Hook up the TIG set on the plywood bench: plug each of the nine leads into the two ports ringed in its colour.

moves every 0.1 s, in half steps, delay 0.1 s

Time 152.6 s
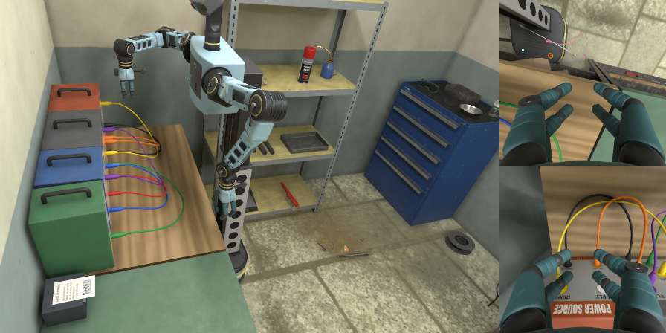C537 R379698636499600499535500406029t519477631i519523631m481523631r481477631e414647704 L507743497500600500553500415029t519523632i519477631m481478631r481522631e531616483

hold
hold
R506498489500498500500
R512498475500496500500
R522498450500494500500
R531500425500492500500
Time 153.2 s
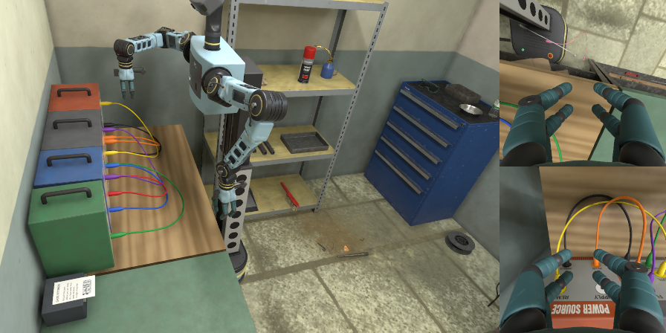C537 R380697634499600499536500407029t519477631i519523631m481523631r481477631e414648703 L507743497500600499553500415029t519523632i519477631m481478631r481522631e531616483

R540500400500490500500e443560422
R545500384500488500500e437558400
R548498376500486500500e432534391
R550498374500486500500e433512387
R551498376500486500500e435486386
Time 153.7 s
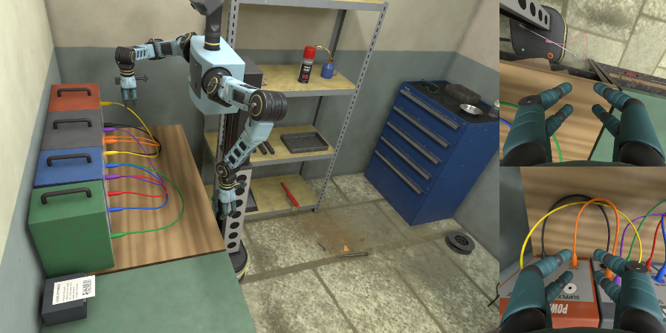C537 R388698613500600500543500410029t519477631i519523631m481523631r481477631e401660686 L507743497500600499553500415029t519523632i519477631m481478631r481522631e531616483

R551498376499486499500e442474382
R550498377499486499500e455476378
R550500377499486499500e466472373
R550500377499486499500e481478371
R550500377497486500500
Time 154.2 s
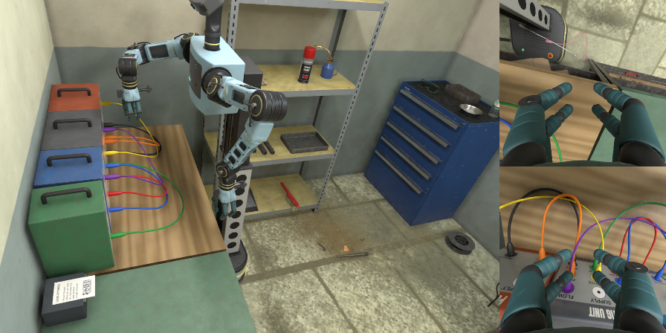C537 R399698584500600501553501415029t519477631i519523631m481523631r481477631e389656658 L507743496500600499553500415029t519523632i519477631m481478631r481522631e531616483

R546498388497488500500
R542498401497490500500
R531498428497492500500
R522500453
R511500479
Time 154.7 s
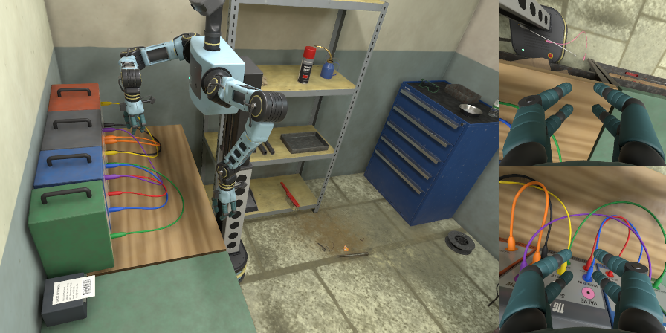C537 R409697560500600502560502420029t519477631i519523631m481523631r481477631e390654632 L507743496500600500553500415029t519523632i519477631m481478631r481522631e531616483

hold
R501500501499498499500
hold
hold
R501498501 B499500500
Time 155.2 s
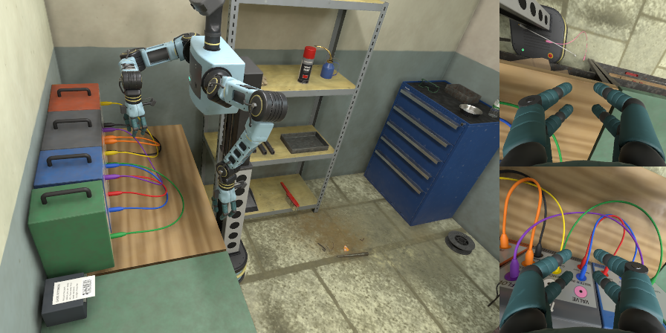C537 R410698557500600501562501421029t519477631i519523631m481523631r481477631e391654629 L507743496500600500553500415029t519523632i519477631m481478631r481522631e531616483

B492504500
B479511499
B466518498
B457522497
B453524498
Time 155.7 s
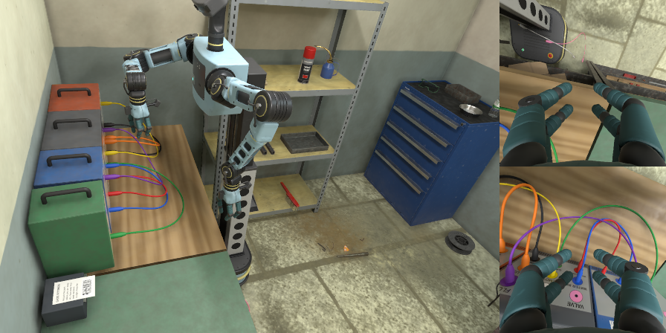C537 R417698556501600501561500421029t519477631i519523631m481523631r481477631e400654629 L514742496501600499553499415029t519523632i519477631m481478631r481522631e540616482

B454523498
B462519498
B475513498
B489506499
B494501500
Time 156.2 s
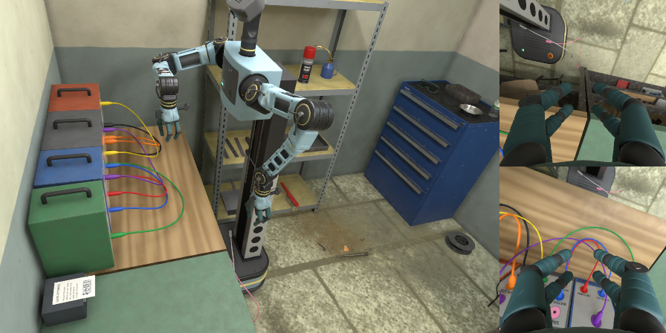C537 R445697553499600501561501421029t519477631i519523631m481523631r481477631e425654627 L541743492499600500552500414029t519523632i519477631m481478631r481522631e563616479

B489499500
B479499500
B469500500
B459500501
B451500500
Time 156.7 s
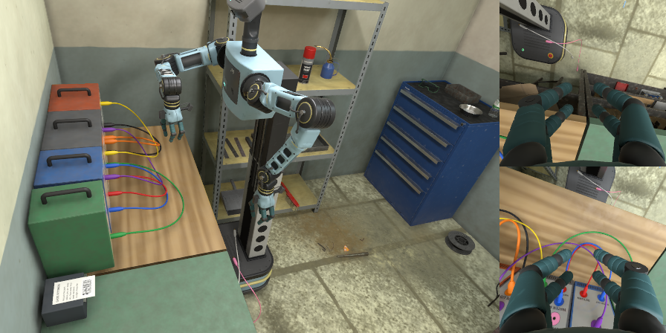C537 R450698556501600501561500420029t519477631i519523631m481523631r481477631e433654630 L546743495501600500552499414029t519523632i519477631m481478631r481522631e572616482

B446500500
B441500500
B437500500
B435500500
B434500500
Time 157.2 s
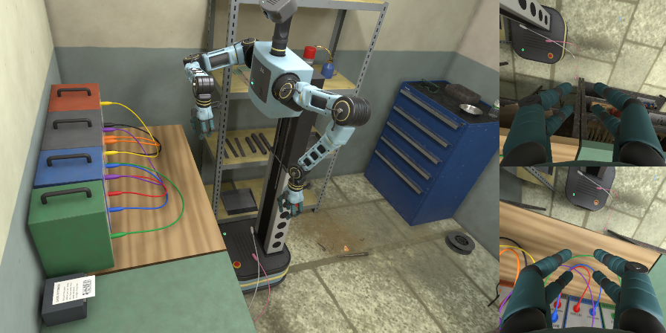C537 R479698567500600501561500421029t519477631i519523631m481523631r481477631e462654640 L576743506500600500552500414029t519523632i519477631m481478631r481522631e601616492

B434500500
B435500500
B438500500
B443500500
B449500500
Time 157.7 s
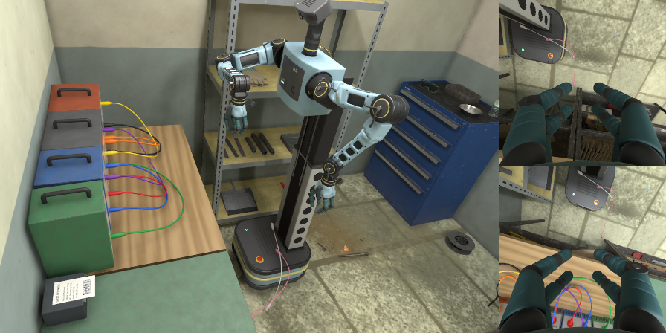C537 R514697580500600501561501421029t519477631i519523631m481523631r481477631e496654653 L611743519500600500552500414029t519523632i519477631m481478631r481522631e634616505

B456500500
B463500500
B472500500
B481500500
B490500500
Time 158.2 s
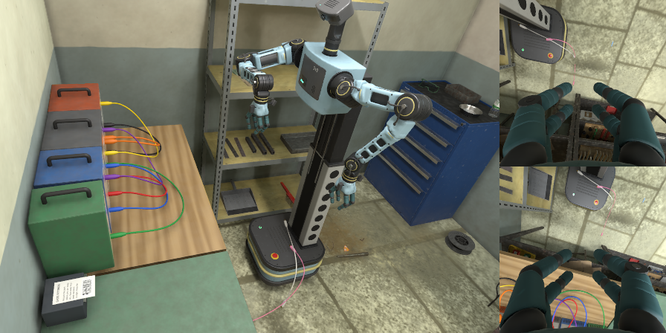C537 R536697588500600501561501421029t519477631i519523631m481523631r481477631e517654661 L632743527500600499552500414029t519523632i519477631m481478631r481522631e656616513

hold
hold
hold
hold
hold
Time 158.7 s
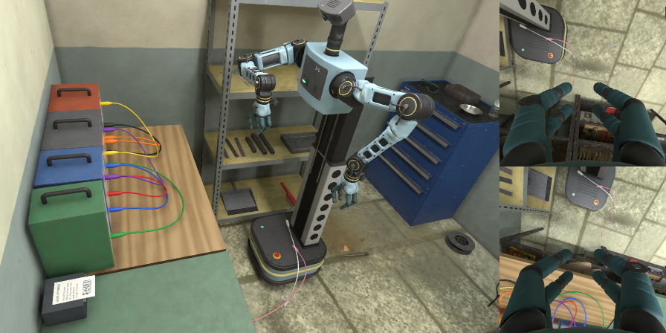C537 R537698588500600501561500421029t519477631i519523631m481523631r481477631e519654662 L634743527500600500552500415029t519523632i519477631m481478631r481522631e658616513

hold
hold
hold
L499500501
L489500500
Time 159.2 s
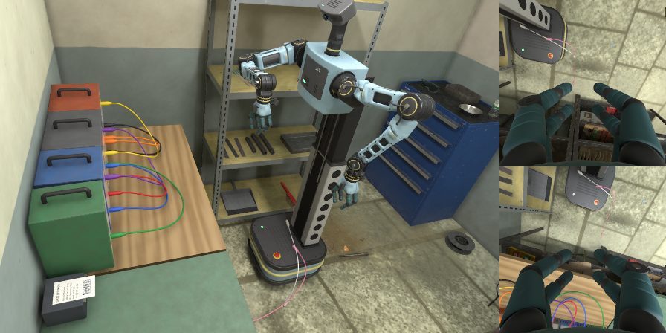C537 R538697588500600501561501421029t519477631i519523631m481523631r481477631e520654662 L634743527500600500552500415029t519523632i519477631m481478631r481522631e658616513

L476502498
L448506491500502500500
L421510486500504500500
L397514481500506500500
L381516477500506500500
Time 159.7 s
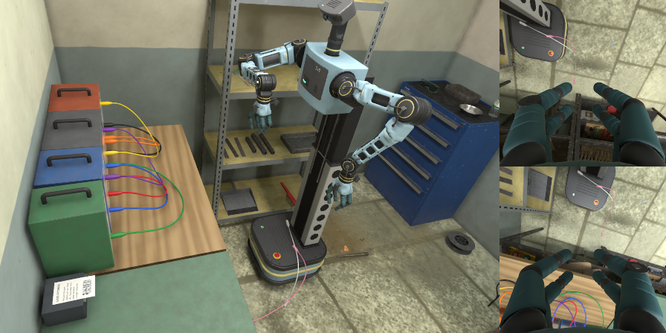C537 R538697588500600501561501421029t519477631i519523631m481523631r481477631e520654662 L626744525500600500551500414029t519523632i519477631m481478631r481522631e655620511

L372516477499506501500
L369516477499506501500
L369516477500506503500
L371516476
L371516476499506501500
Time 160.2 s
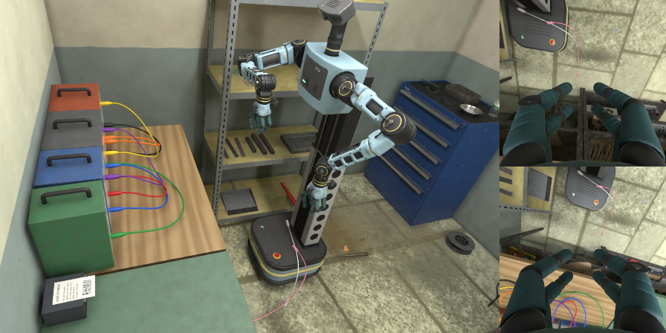C537 R537698588500600501561501421029t519477631i519523631m481523631r481477631e520654662 L598748520500600500547500412029t519523632i519477631m481478631r481522631e646635505

L371516476499506501500
L371516476499506501500e419572499
L371516476499506501500e412570505
L381514477499506501500e413558510
L397512481
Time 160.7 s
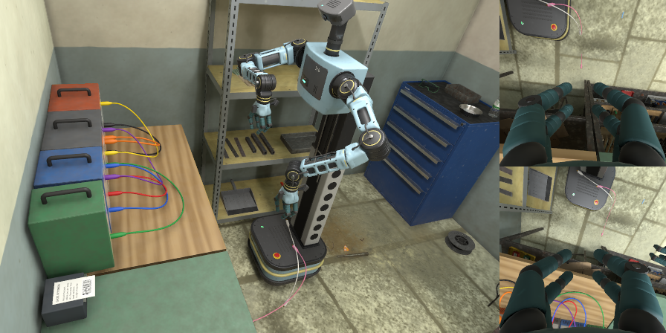C537 R537698588500600501561501421029t519477631i519523631m481523631r481477631e520654662 L568752514500600500543500410029t519523632i519477631m481478631r481522631e630653504

L424508486499502501500
L451506491499502501500
L476502495
hold
hold
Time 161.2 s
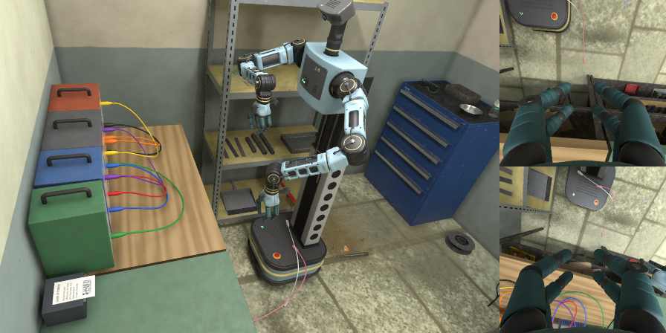C537 R537698588500600501561500421029t519477631i519523631m481523631r481477631e520654662 L552754510501600501541500409029t519523632i519477631m481478631r481522631e618660507

hold
hold
R501502504 L503502503
R501508504e501510499 L503508503e499512501
R503516503e501518499 L501516504e499520501
R501524501e500526497 L500524503e497528500
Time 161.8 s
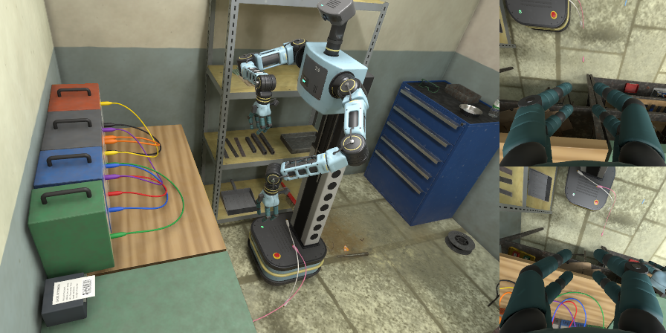C537 R537698588500600501561500421029t519477631i519523631m481523631r481477631e520654662 L552755510500600500541500409029t519523632i519477631m481478631r481522631e618661507

R501532501e500534497 L501532501e497534500
R500540503e499542499 L501540501e499542499
R501546504e500548500 L501546501e500550500
R501554504e500552500 L500552503e499554501
R503560503e501556499 L500558503e496558504
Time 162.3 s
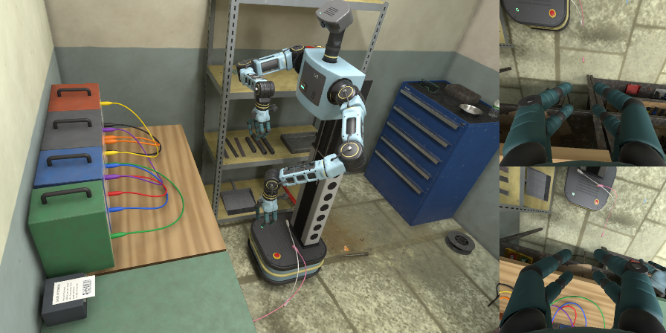C537 R537706588500600501561500421029t519477631i519523631m481523631r481477631e520662662 L551763510500600500541500409029t519523632i519477631m481478631r481522631e617669507

R503562503e503556500 L500560503e494556503
R503554503e501552499 L501554501e497554503
R500548503e500548500 L503548503e499550501
R500546503e500548500 L503546503e499548501
R501544504e500546500 L503544503e499548501
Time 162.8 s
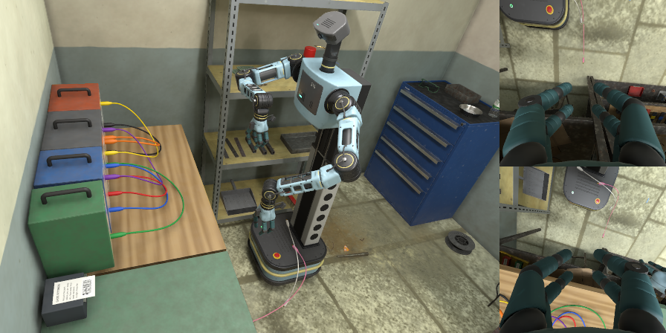C537 R538719588500600501561501421029t519477631i519523631m481523631r481477631e520674662 L551776510500600500541500409029t519523632i519477631m481478631r481522631e617681507

R503544503e499546499 L501542501e499546501
R503546503e500546497 L501544501e497548500
R501546501e500548497 L501546501e499548499
R500548503e500552497 L501548501e499552501
R500548503e500550500 L500546503e499552501
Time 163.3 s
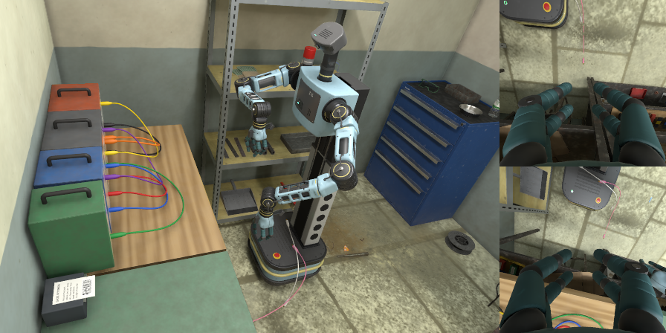C537 R538730588500600501561501421029t519477631i519523631m481523631r481477631e520685662 L552787510500600500541500409029t519523632i519477631m481478631r481522631e617692507

R501550504e500550500 L500550503e499552501
R503550503e500550500 L503548503e499552501
R503548503e501550499 L501548501e499550501
R501546501e501548499 L501546501e499548501
R501546501e501546499 L501546501e497548500
